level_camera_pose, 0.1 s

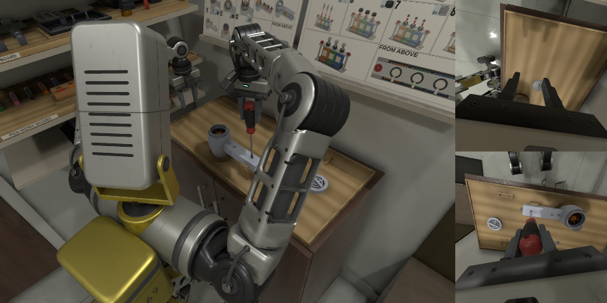R 27 420 609, 0 100 0, -89 0 46, 33. L -194 523 886, 0 100 0, 78 0 62, 45. Base. Camera 683, -6 67 74, 100 9 0
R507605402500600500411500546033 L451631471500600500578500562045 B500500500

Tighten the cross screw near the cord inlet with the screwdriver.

R507606402500600500445500583018 L452631472
